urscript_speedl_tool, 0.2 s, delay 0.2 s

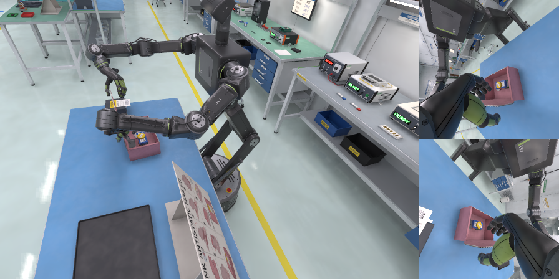R -447 640 1008, -5 88 -47, 100 1 -9, 58, tips 15 10 125, 21 83 126, 4 83 125, -12 83 122, -27 84 109. L -303 635 692, -40 88 26, -56 -1 -83, 57, tips 15 -10 125, 21 -82 125, 4 -82 125, -12 -83 121, -27 -84 109. Base. Camera 855, 5 67 74, 100 -8 0

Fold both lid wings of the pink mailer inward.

speedl(in_tool([-0.002, 0.003, 0.064, 0.00, 0.00, 0.00]), a=5) # right
rq_move(134) # right
set_thumb([0.000, 0.011, 0.000]) # right
set_index([0.000, -0.014, 0.000]) # right
set_middle([0.000, -0.014, 0.000]) # right
set_ring([0.000, -0.014, 0.000]) # right
set_little([0.000, -0.015, 0.000]) # right
speedl(in_tool([0.001, -0.003, 0.062, 0.00, 0.00, 0.00]), a=5) # left
rq_move(136) # left
set_thumb([0.000, -0.011, 0.000]) # left
set_index([0.000, 0.014, 0.000]) # left
set_middle([0.000, 0.014, 0.000]) # left
set_ring([0.000, 0.014, 0.000]) # left
set_little([0.000, 0.014, 0.000]) # left
set_base([0.000, 0.000, 0.00])
